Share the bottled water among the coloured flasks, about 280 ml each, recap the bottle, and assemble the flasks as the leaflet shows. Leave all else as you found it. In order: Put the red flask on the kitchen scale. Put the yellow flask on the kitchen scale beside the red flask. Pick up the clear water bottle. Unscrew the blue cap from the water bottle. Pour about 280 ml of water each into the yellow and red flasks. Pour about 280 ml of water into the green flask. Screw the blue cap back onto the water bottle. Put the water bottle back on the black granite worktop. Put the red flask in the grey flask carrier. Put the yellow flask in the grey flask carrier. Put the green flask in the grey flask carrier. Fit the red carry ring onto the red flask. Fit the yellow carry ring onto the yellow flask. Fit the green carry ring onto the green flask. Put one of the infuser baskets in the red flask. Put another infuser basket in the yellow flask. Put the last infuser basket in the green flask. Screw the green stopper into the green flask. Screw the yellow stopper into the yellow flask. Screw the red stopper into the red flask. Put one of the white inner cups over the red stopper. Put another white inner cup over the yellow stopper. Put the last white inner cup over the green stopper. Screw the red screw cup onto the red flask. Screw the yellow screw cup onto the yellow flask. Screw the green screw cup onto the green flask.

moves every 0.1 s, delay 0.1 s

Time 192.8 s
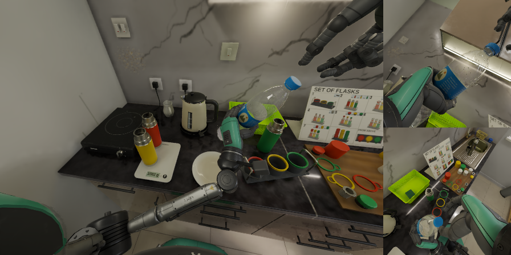C542 R560520317466589529594534506038t515520624i524573625m506573625r490540566l479539559e610495245 L547565335576499565554558438037t519479623i521422625m503431628r487428621l472423609e448606265 E510540

hold
hold
hold
hold
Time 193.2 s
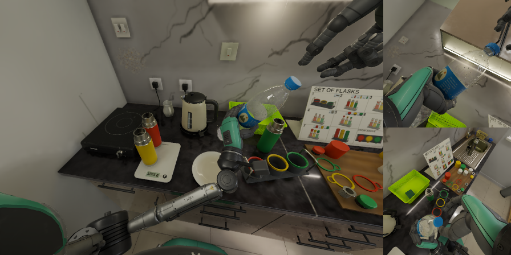C542 R560520317466589529594534506038t515520624i524573625m506573625r490540566l479539559e611495245 L547565335576499565554558438037t519479623i521422625m503431628r487428621l472423609e448606264 E510540

hold
hold
hold
hold
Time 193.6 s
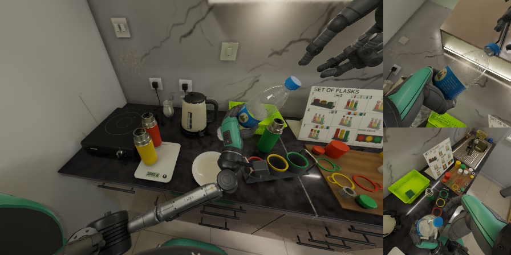C542 R560520317466589529594534506038t515520624i524573625m506573625r490540566l479539559e610495245 L547565335576499565554558438037t519479623i521422625m503431628r487428621l472423609e448606265 E510540

hold
hold
L500502506498504499500
L501505513496508498500
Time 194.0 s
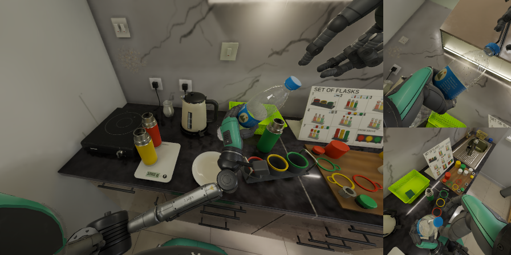C542 R560520317466589529594534506038t515520624i524573625m506573625r490540566l479539559e610495245 L547565335576499565553557438037t519479623i521422625m503431628r487428621l472423609e447606265 E510540

L501508520494511497500
L502510524492514497500
L502510526492515497500
L502511526492515497500
